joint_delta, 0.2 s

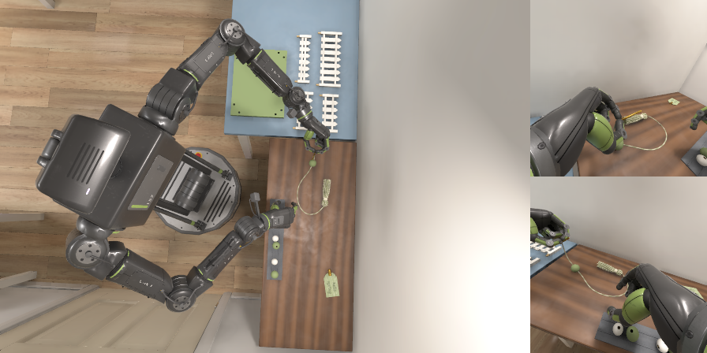R joints 54 14 -76 94 29 -51 68, 474 141 100, -4 44 -90, 92 37 13, 23, tips 15 21 124, 15 73 125, 6 43 74, -10 40 66, -22 39 59. L joints -1 72 -25 93 -10 15 128, 489 359 113, 34 -74 -58, -94 -25 -23, 0, tips 19 -37 106, 20 -51 108, 6 -44 64, -10 -42 57, -22 -42 52. Torso joints 461. Base. Camera 415 82 1263, -5 10 -99, 89 46 0

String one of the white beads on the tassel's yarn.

R528510475507549437461501t500499500i500500500m500500500r500500500l500500500 L502499499499499500500500t501496498i500503498m500500500r500500500l500500500 B500500500
